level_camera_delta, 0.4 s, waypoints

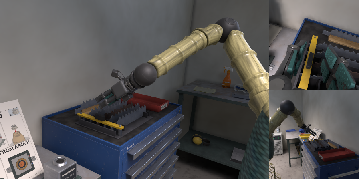R -104 295 924, -68 61 41, 52 0 85, 44. Base. Camera 1398, 2 25 97, 100 -7 0

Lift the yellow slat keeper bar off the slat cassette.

R467563521500500500478 B500500500
